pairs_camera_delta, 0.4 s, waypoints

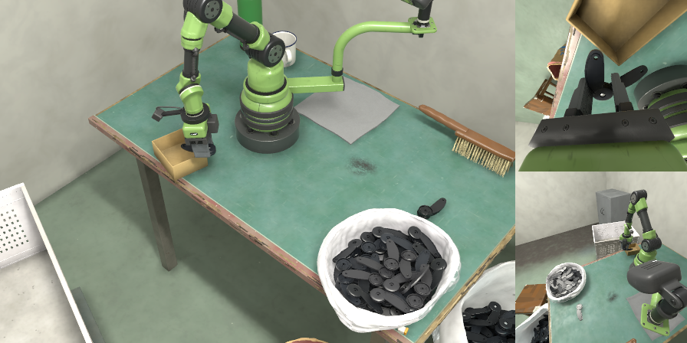R -135 -61 1566, 11 70 70, 8 -71 70, 33. Camera 1165, -4 -70 -71

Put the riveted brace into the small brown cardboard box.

position x=-65 y=-27 z=+44 rotation rx=+0.4 ry=+5.8 rz=+6.3 grip=-33
